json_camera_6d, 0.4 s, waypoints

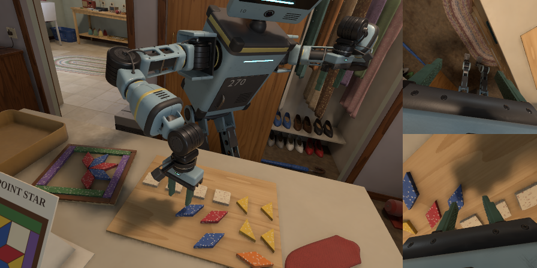R -65 188 680, -12 85 52, -84 -37 40, 51. L 495 -189 882, -11 84 52, -85 19 -49, 110. Base. Camera 1362, 11 -84 -53
{"right": {"position": [-0.065, 0.188, 0.680], "rotation": [-0.533, 0.386, -0.753, -0.837, -0.369, 0.404], "gripper": 0.051}, "left": {"position": [0.495, -0.189, 0.882], "rotation": [0.517, 0.499, -0.696, -0.849, 0.193, -0.492], "gripper": 0.110}, "base": [0.000, 0.000, 0.000]}

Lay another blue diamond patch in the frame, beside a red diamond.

{"right": {"position": [-0.032, 0.210, 0.674], "rotation": [-0.635, 0.335, -0.696, -0.762, -0.419, 0.494], "gripper": 0.051}, "left": {"position": [0.495, -0.189, 0.882], "rotation": [0.516, 0.502, -0.694, -0.849, 0.194, -0.491], "gripper": 0.110}, "base": [0.000, 0.000, 0.000]}
